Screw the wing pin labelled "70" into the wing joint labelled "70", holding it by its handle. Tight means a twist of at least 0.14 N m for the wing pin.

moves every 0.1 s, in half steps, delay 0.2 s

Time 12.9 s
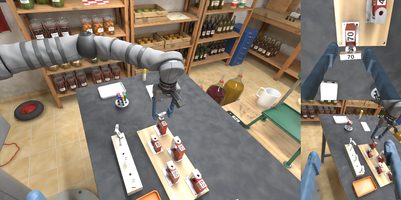C544 R455566261508541591590458511124e454618175 L521636364500600501407500463051e444574396

L500500500500336500500
L500502500500338500500
L500500500502338499500
L500500500502338499500e500516497
L500500500502338499500e500504500
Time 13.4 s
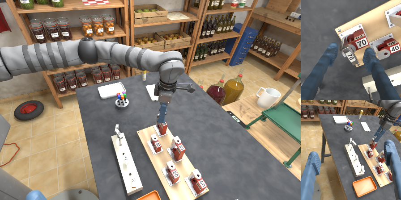C544 R455566261508541591590458511124e454618175 L521636364500600500493500400051e445579396

L500502500500338500500
L500500500500336500500e500500500
L500500500500336500500e500498500
L500500500502336499500e500496500
L500500500502338499500e500498500
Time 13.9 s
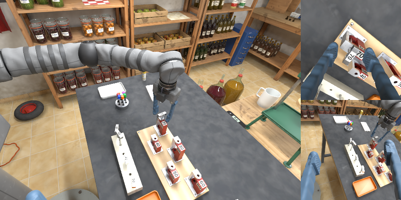C544 R455566261508541591590458511124e454618175 L521636364500600500587500450051e445582395

L500500500502338499500e500500500
L500500500500338500500e500502500
L499500498499336498500e500500500
L499500498499336498500
L500500500500344500460
